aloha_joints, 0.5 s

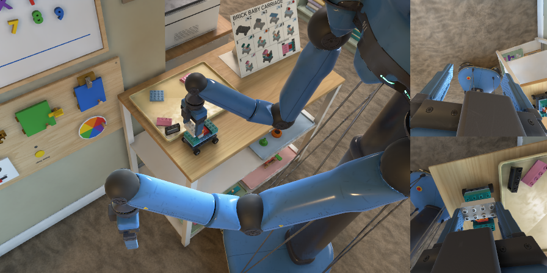R joints 17 -1 113 0 -112 -47, 405 -316 139, 0 0 -100, 49 -87 0, 63. L joints -11 40 75 0 -115 11, 635 111 261, 0 0 -100, 0 -100 0, 94. Torso joints 735. Base. Camera 568 489 1155, -16 -59 -79, -98 15 8
[-0.188, 0.696, 1.308, -0.001, -2.005, 0.187, 1.00, 0.297, -0.013, 1.972, -0.003, -1.960, -0.816, 0.67, 0.735, 0.000, 0.000, 0.000]

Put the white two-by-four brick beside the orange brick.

[-0.187, 0.696, 1.308, 0.000, -2.005, 0.187, 1.00, 0.293, -0.021, 1.953, -0.004, -1.934, -0.826, 0.56, 0.735, 0.000, 0.000, 0.000]
